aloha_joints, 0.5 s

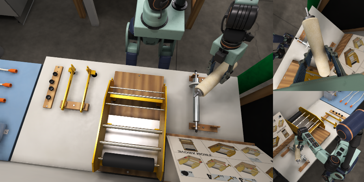R joints -106 63 -106 121 73 82 24, 369 287 237, 19 20 -96, 66 70 28, 53. Torso joints 399. Base. Camera 699 -42 871, -33 -2 -94, -10 100 1
[-1.855, 1.092, -1.851, 2.111, 1.281, 1.425, 0.422, 0.38, 0.399, 0.000, 0.000, 0.000]

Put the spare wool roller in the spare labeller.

[-1.800, 1.099, -2.021, 2.298, 1.176, 1.420, 0.521, 0.34, 0.397, 0.000, 0.000, 0.000]
